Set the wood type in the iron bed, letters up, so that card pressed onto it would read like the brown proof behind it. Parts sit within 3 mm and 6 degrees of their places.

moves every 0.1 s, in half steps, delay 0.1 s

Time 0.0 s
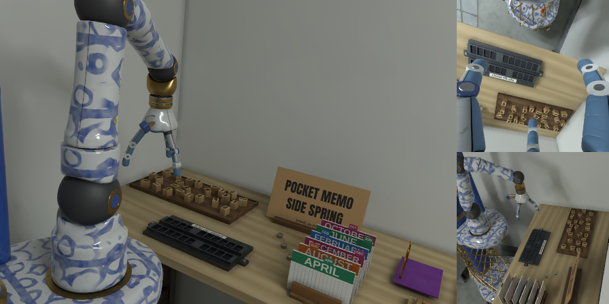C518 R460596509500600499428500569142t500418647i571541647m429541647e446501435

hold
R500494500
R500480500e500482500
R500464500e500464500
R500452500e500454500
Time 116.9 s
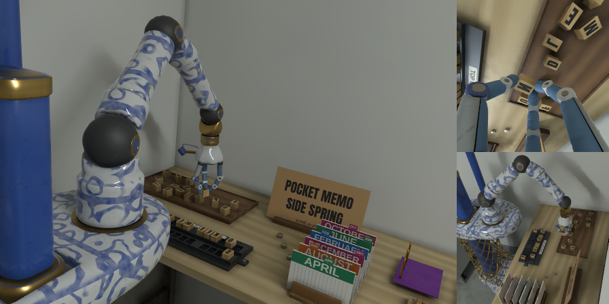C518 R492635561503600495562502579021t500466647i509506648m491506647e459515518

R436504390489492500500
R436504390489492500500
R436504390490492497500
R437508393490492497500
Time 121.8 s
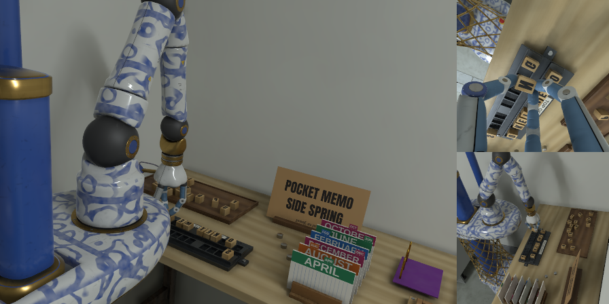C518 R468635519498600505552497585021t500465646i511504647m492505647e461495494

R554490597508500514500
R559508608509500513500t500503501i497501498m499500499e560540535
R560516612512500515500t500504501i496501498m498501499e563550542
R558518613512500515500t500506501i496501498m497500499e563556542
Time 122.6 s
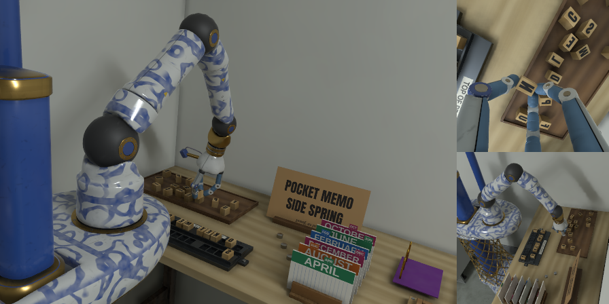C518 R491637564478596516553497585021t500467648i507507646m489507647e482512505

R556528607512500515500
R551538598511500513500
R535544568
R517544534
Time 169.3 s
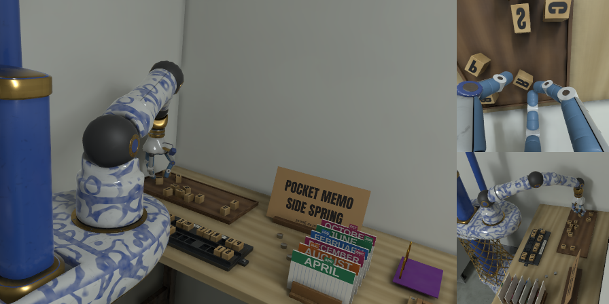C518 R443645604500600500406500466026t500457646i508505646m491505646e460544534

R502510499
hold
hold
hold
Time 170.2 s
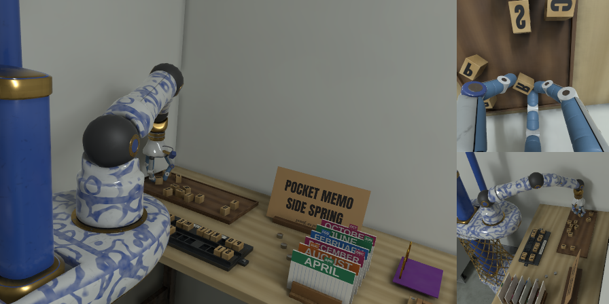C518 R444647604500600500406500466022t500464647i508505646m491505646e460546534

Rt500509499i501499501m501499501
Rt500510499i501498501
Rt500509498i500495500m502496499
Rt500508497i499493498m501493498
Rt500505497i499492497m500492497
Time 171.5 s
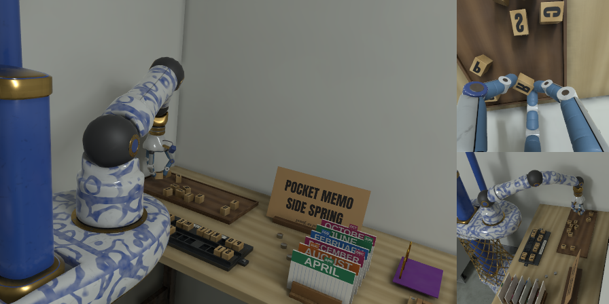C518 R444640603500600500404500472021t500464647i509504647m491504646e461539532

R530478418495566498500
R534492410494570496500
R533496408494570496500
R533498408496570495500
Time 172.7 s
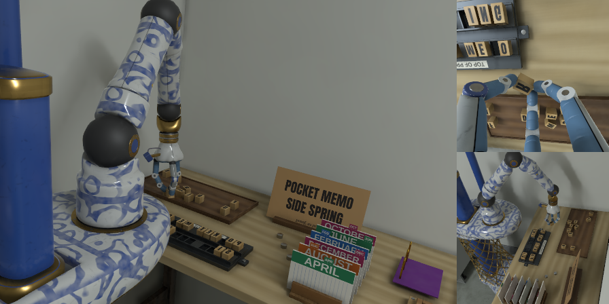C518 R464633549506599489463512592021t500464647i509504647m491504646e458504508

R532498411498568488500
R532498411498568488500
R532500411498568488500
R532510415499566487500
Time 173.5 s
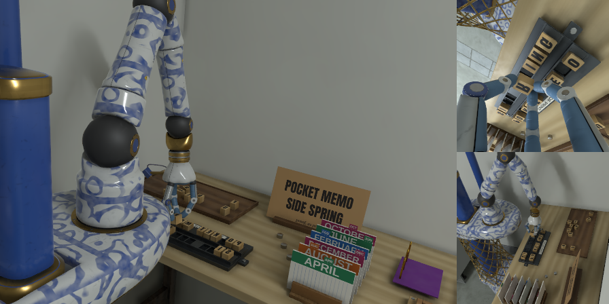C518 R477637514509598482551511585021t500464647i509504647m491504646e455499502

hold
hold
hold
hold
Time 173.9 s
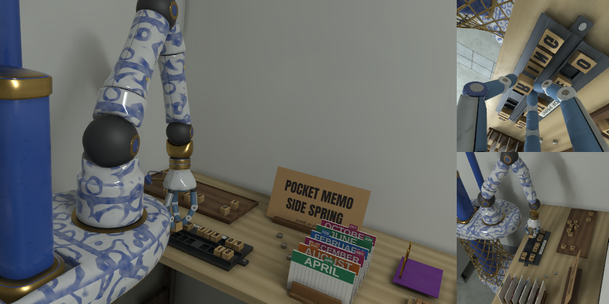C518 R477640512508598481553511584021t500464647i509504647m491504646e457501504

R501502502500496500500
R501506504501492502500
R501510502
R500512500
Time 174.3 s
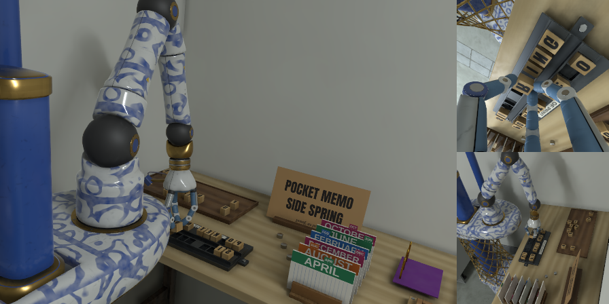C518 R478641513508598482550512586021t500464647i509504647m491504646e457501505

R500514500
R500514500
R500510500
R500506500
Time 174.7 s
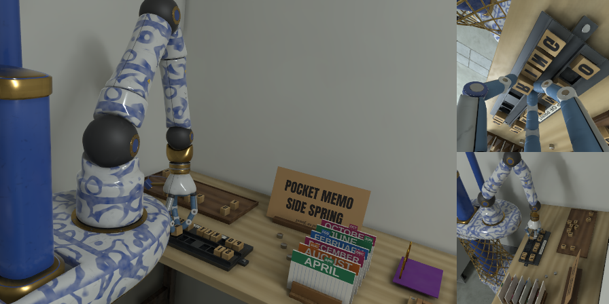C518 R478644513508598482550512586021t500464647i509504647m491504646e458503507

R500504504
R498502507
R499502503505500502500
R501504497513500506500
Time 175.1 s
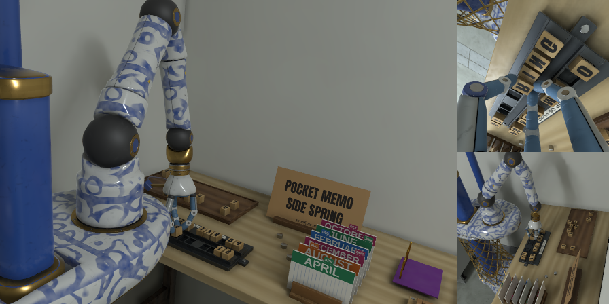C518 R477644514508598482550512586021t500464647i509504647m491504646e458504508

R504504494518500508500
R504504494520500507500
R504504494517500506500
R504506494513500506500
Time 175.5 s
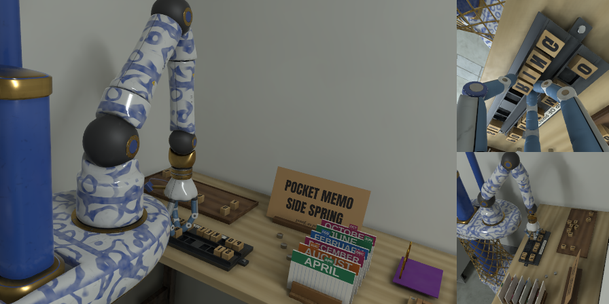C518 R478645513503600494550503587021t500464647i509504646m491503646e465503504

R503504497508500505500
hold
R500500500
hold
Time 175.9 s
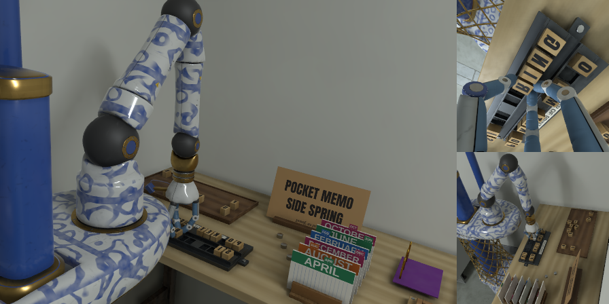C518 R478646513500600499550500587021t500464647i509504646m491504646e471503501

Rt500491500i500502500m501502500
Ri500503501m501503501
Rt500490500i500504501m501504501
Rt500495500i500501501m500501501
Rt500501500i500499500m500499500
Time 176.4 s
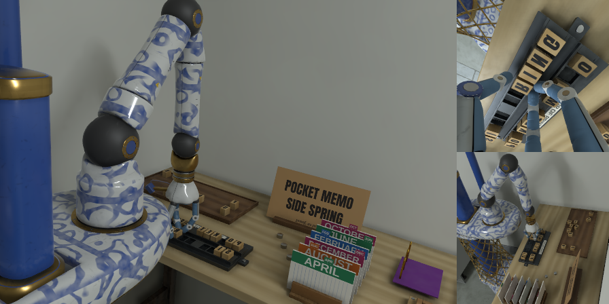C518 R478646513500600499550500587028t500455647i508506647m492506647e472503501

hold
Rt500503500
Ri500498499
Ri500497498
Ri500496498
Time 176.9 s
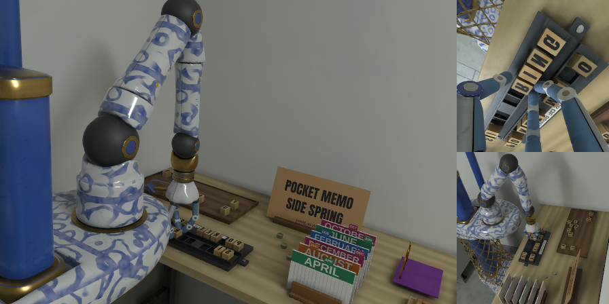C518 R478646513500600499550500587027t500456647i509506647m492506647e472503501

Ri500498499
Ri500501501m500499499
Ri500502501
Ri500503502
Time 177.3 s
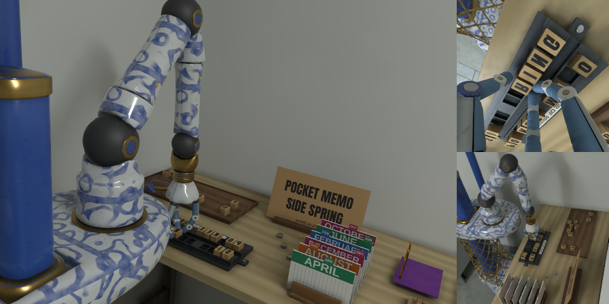C518 R478646513500600499550500587026t500457647i509504646m492506647e472503501

Ri500501501
R501498502
R501494504i500499499
R501476504
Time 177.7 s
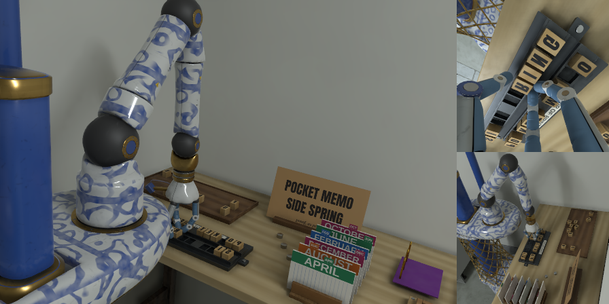C518 R478646513500600499549500587026t500457647i509506647m492505646e472503501

R499460509500498500500
R495456543502490499500
R489462583502482499500
R486476613502478499500
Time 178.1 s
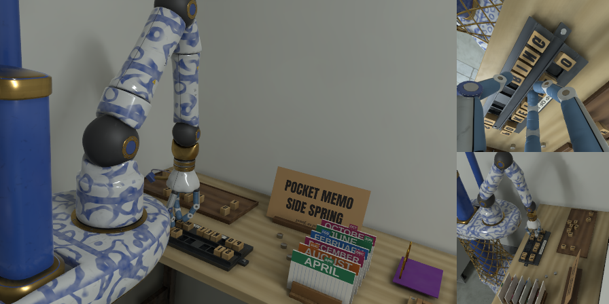C518 R477638519501600500545500589026t500457647i508505646m492505646e468498496

R485490622502478499500
R485496624504478499500
R484498624504476500500
R484498624504476500500
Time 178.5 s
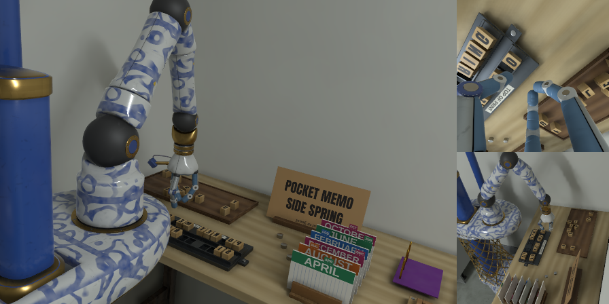C518 R474636544501600501530498595026t500457647i508505646m492505646e465501503

R484498624504476499500
R484496624506476498500
R484498624506476498500
R485498624506478498500
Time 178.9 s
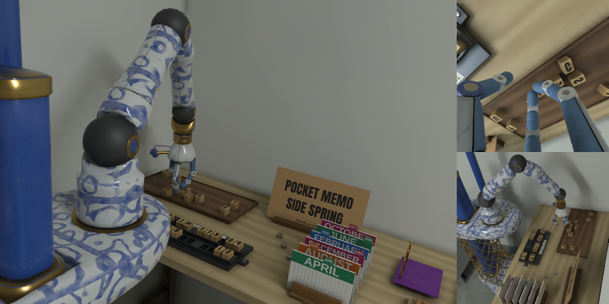C518 R470636571501600503513496599026t500457647i508505646m492505646e464510513

R484498624504478499500
R484498624504476499500
R485498624506476498500
R485500622506478498500
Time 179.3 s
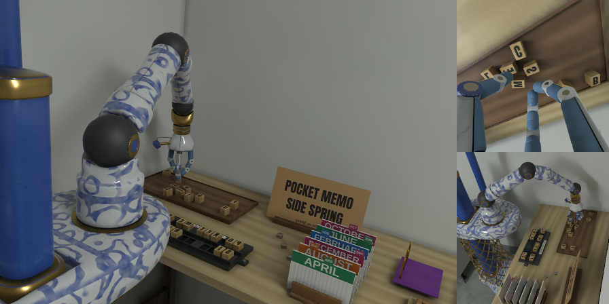C518 R467635597501600505496495600026t500457647i508505646m492505646e463525524

R486504613506480498500
R488512586506482498500
R496518555504488499500
R499514526504494499500
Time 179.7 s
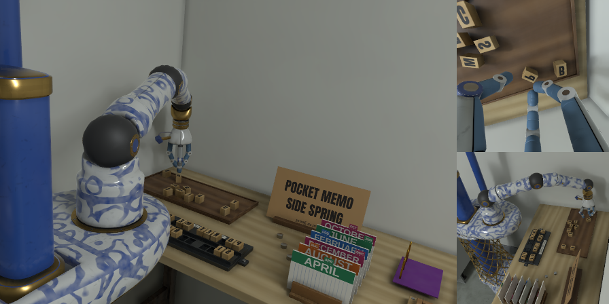C518 R464637617501600507483493598026t500457647i508505646m492505646e460547534

R499506509
hold
hold
R500512500
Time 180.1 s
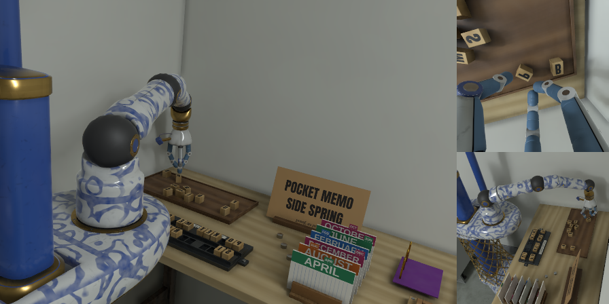C518 R464638619502600509481492598026t500457647i508505646m492505646e458553536

R498522501
R498530501
R498530501
R501524502
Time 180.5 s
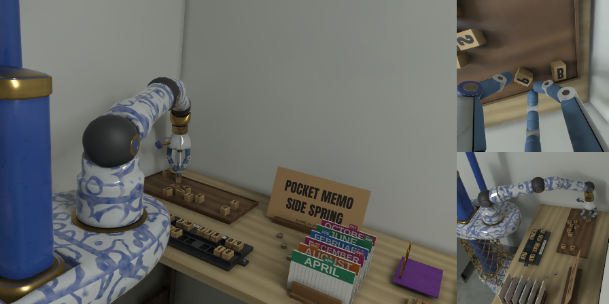C518 R464643620502600508481492598026t500457647i508505646m492505646e458556536

R500520500
R500514500
R500510500
hold
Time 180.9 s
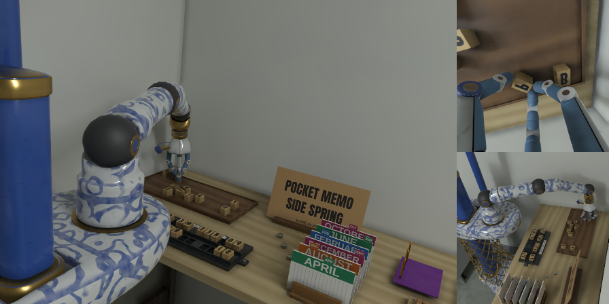C518 R463647620502600509481492598026t500457647i508505646m492505646e458559537

hold
hold
Rt500509500
hold
hold
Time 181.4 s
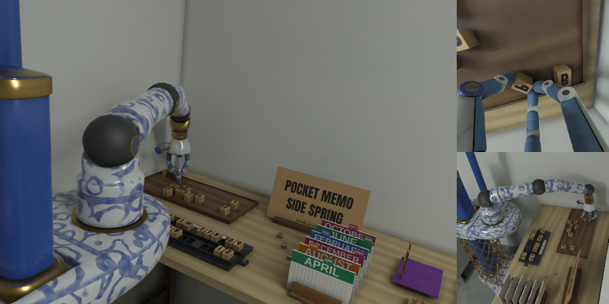C518 R463647620502600509481492598023t500461647i508505646m492505646e458559537

Rt500506500i500500501
Rt500508499m499499501
Rt500510499
Rt500510498i500497500m499497501
Rt500509497i500495499m500495500
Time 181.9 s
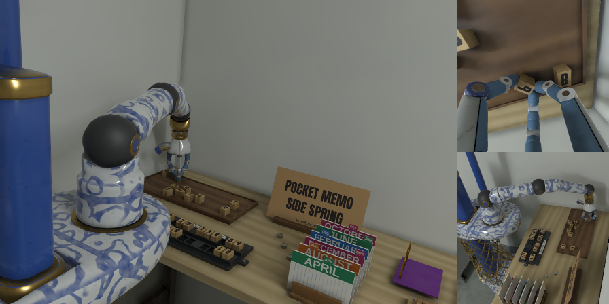C518 R463647620502600509481492598021t500466647i508507647m491507647e458559537

Rt500506497i500493497m501493498
hold
hold
hold
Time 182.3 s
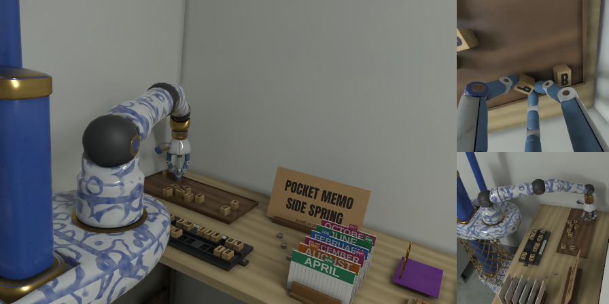C518 R463647620502600509481492598021t500465647i509505646m491505647e458559537

R500478500
R502456495501502502500
R508440471499508503500
R516436440498516505500
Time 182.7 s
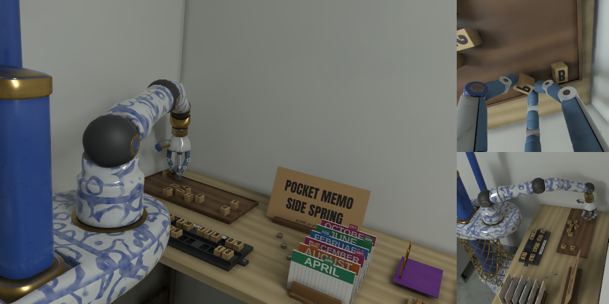C518 R464643620501600509482491598021t500465647i509505646m492505647e459555536

R525452409498520505500
R532476387498524505500
R534490377496524506500
R533492376496524506500
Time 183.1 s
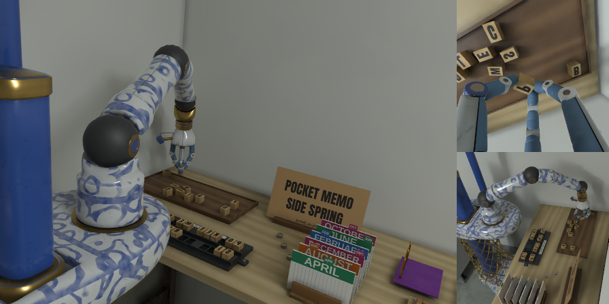C518 R468633603499600508495491600021t500465647i509505646m492505647e464530527

R532492376497526508500
R532492376496526506500
R532492378496526506500
R532492378494524507500
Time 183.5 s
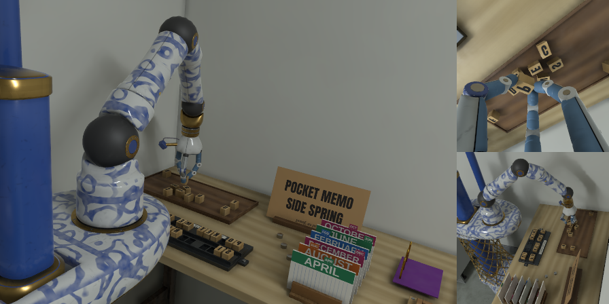C518 R475632577497600508514493599021t500465647i509505646m492505647e469513513

R534494376494524507500
R534494377494524507500
R532492378496526506500
R532494378496526506500
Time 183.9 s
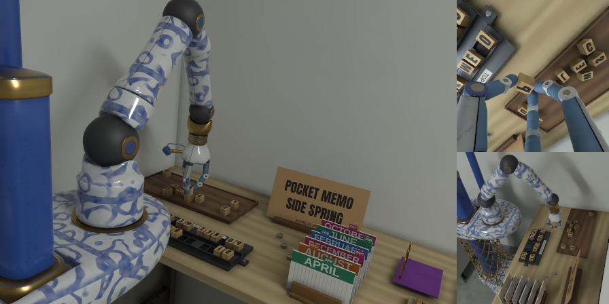C518 R482630552494600506531496595021t500465647i509505646m492505647e473502500

R531498381493524505500
R530502390493522505500
R522512419495516504500
R515518449497510503500
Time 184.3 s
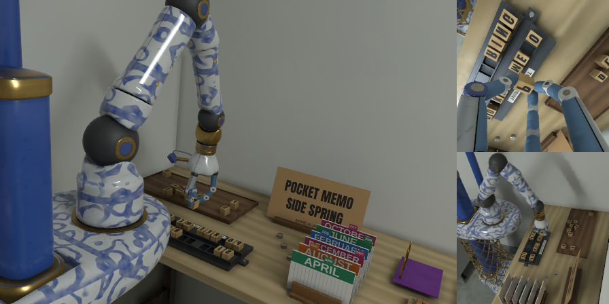C518 R488629527491599505548500588021t500465647i509505646m492505647e476496487

R506516476
hold
hold
hold
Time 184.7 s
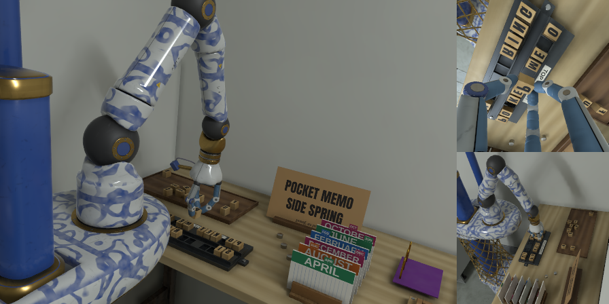C518 R490632520490599504551502586021t500465647i509505646m492505647e479497485

B499500500
B491500500
B477500500
B466499500
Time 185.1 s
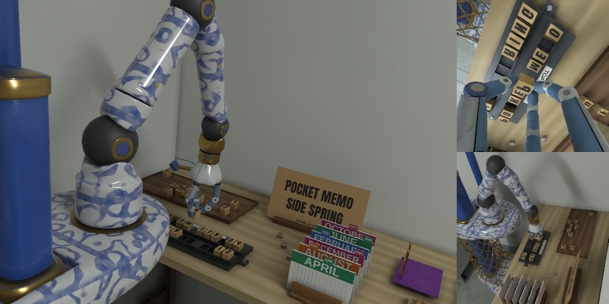C518 R489632519490599504551502586021t500465647i509505646m492505647e478497484

B467499500
B479500500
hold
hold
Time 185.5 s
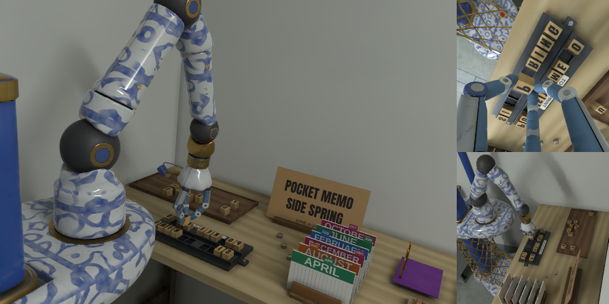C518 R483632508490599504551502586021t500465647i509505646m492505647e472497474

hold
hold
hold
hold
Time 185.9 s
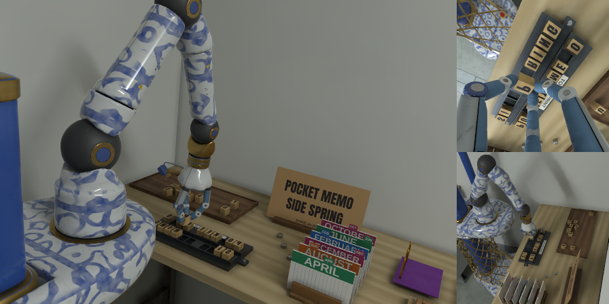C518 R483632509490599504551502586021t500465647i509505646m492505647e472497474

R501514502
R501530502
R503538501
R503534501
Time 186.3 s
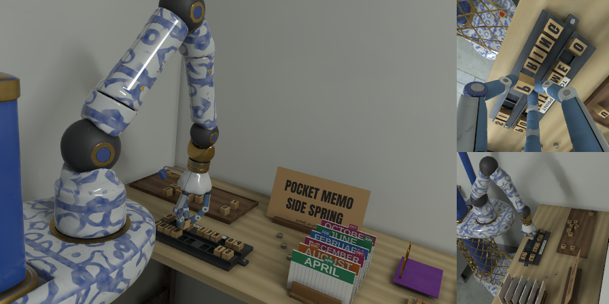C518 R483636509490599504551502586021t500465647i509505646m492505647e474499476

R503520501
hold
hold
hold
R496506501497500499500
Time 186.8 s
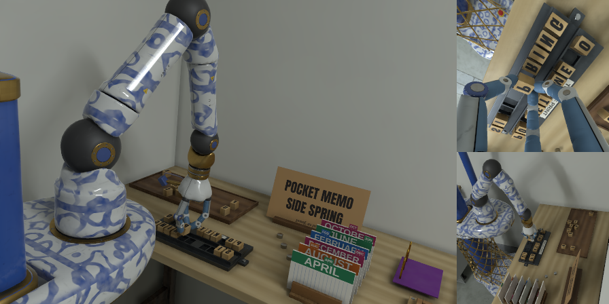C518 R484640509490599504551502586021t500465647i509505646m492505647e477502479

R494514502497500497500
R496518501
R500514500
R500510500
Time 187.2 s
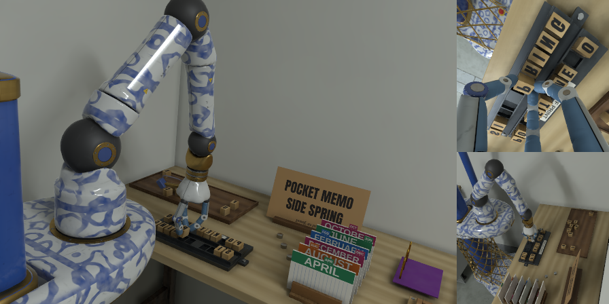C518 R483642509491600502551503586021t500465647i509505646m492505647e477503482

R500508500498500501500
R503504501
R508502503499500498500
R505502502502500493500
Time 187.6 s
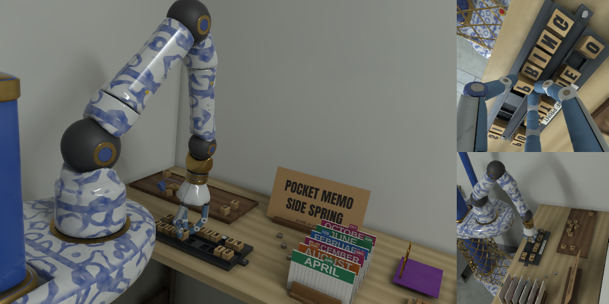C518 R483644509491600501551503586021t500465647i509505646m492505647e477505483

R498504501501500487500
R494504500502500482500
R492506501502500478500
R492504501501500480500
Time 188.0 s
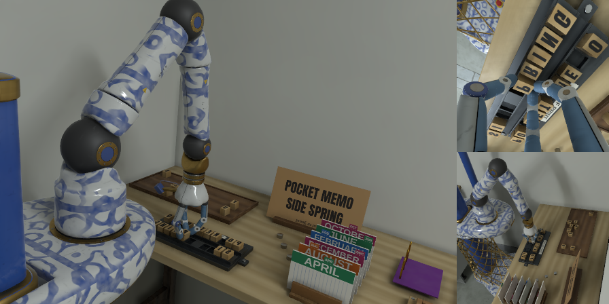C518 R484645509499600502551499586021t500464647i509504646m492504647e472504487

R494502502501500485500
R498500501501500491500
hold
R500500500
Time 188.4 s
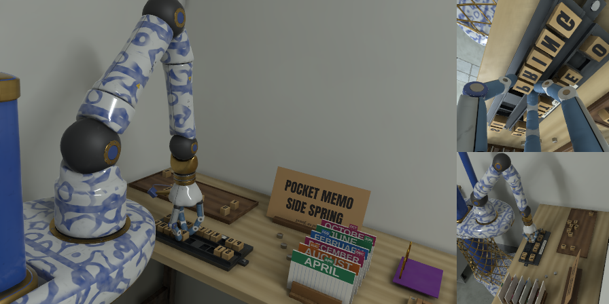C518 R483645510510599503551492586021t500464647i509504646m492504647e462504493

hold
Rt500491500i499501501m500501500
Ri498501501
Rt500490500i497501501m500502499
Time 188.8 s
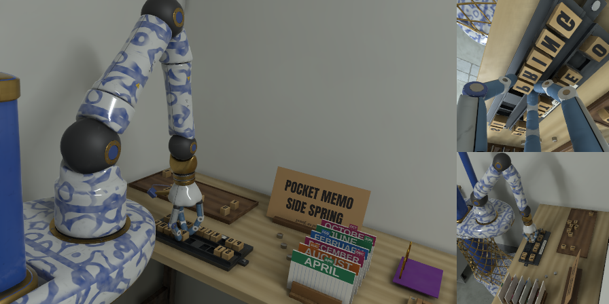C518 R483645510510599503551492586022t500463647i509504646m492504647e462504493

Rt500495500i499500500m500501500
Rt500500499i501500500
Rt500503500m500499500
Ri501500500
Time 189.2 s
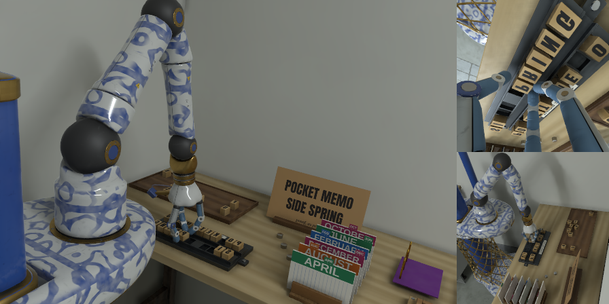C518 R483645510510599503551492586027t500455646i508505647m491506647e462504493

hold
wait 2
R501498502
R501494504
R501478502
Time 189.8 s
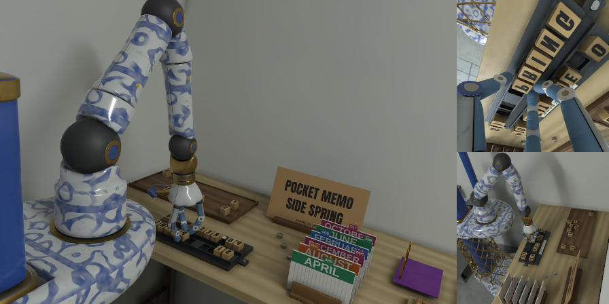C518 R483645510510599503551492586026t500457647i508505647m491505646e462504493

R500464506
R495456538501502502500
R489460573500506504500
R486474602498506505500
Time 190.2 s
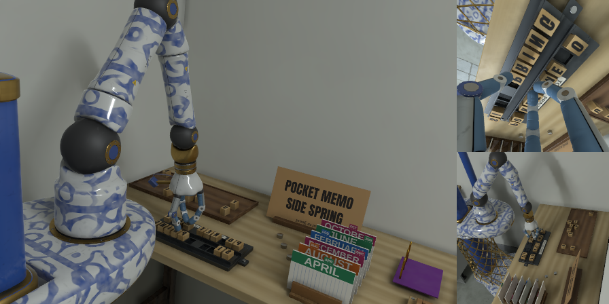C518 R482638515510599504552492585026t500457647i508505647m491505646e459500489

R486488613498506505500
R483498618500506504500
R483498618501506504500
R483498618500504504500
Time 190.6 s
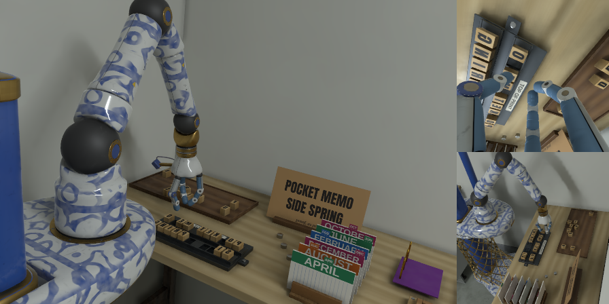C518 R479636539506600501556495583026t500457647i508505647m491505646e454504496

R485498617500504504500
R486498619501506504500
R485498617501506504500
R486502613501506504500
